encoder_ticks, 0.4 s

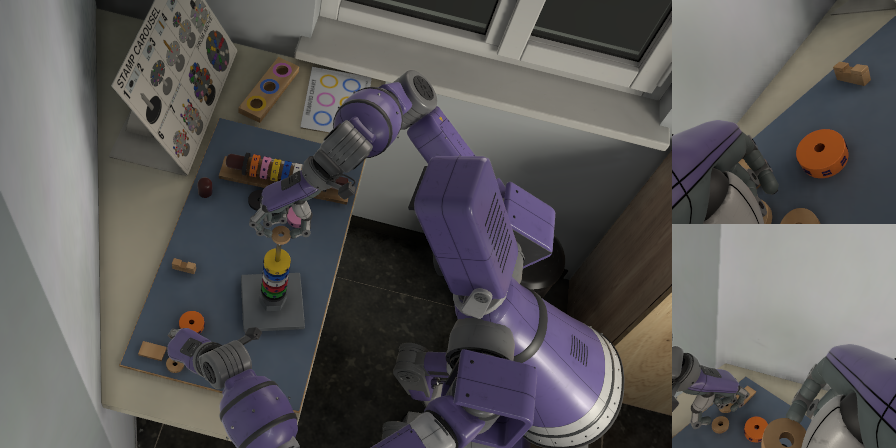R joints 153 36 -76 103 95 -78 66, 509 1 288, -9 33 -94, 97 25 0, 19, tips 17 23 107, 17 69 108, 6 45 63, -11 43 57. L joints 126 52 -87 96 79 -55 30, 624 165 32, -4 -13 -99, -94 35 0, 27, tips 16 -18 106, 16 -76 107, 6 -43 75, -10 -40 66. Torso joints 243. Base. Camera 390 740 1539, 2 -54 -84, -97 -21 12
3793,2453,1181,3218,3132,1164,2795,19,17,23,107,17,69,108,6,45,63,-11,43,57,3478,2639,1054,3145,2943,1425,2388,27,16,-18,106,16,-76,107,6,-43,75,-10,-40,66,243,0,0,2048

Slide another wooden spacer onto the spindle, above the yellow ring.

3784,2459,1179,3231,3124,1171,2799,3,17,26,105,18,63,106,6,44,63,-11,43,57,3478,2639,1054,3145,2943,1425,2387,27,16,-17,106,16,-75,107,6,-43,74,-10,-41,66,243,0,0,2048
